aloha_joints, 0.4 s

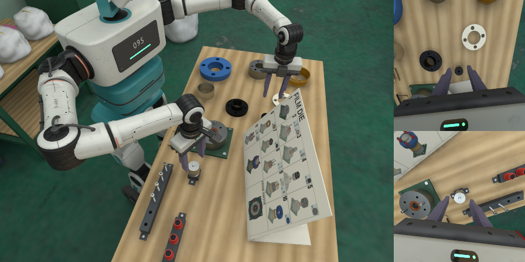R joints 98 35 -99 100 -84 84 -106, 458 -138 103, 0 0 -100, -16 -99 0, 64. L joints 99 42 -99 77 -83 89 -30, 551 281 129, 0 0 -100, 90 43 0, 49. Torso joints 389. Base. Camera 733 -473 824, -37 49 -79, 82 58 -3
[1.733, 0.730, -1.725, 1.336, -1.441, 1.552, -0.532, 0.38, 1.717, 0.604, -1.733, 1.751, -1.462, 1.469, -1.844, 0.50, 0.389, 0.000, 0.000, 0.000]

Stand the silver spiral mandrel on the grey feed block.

[1.733, 0.730, -1.725, 1.337, -1.442, 1.552, -0.531, 0.38, 1.646, 0.600, -1.768, 1.741, -1.530, 1.405, -1.845, 0.50, 0.389, 0.000, 0.000, 0.000]
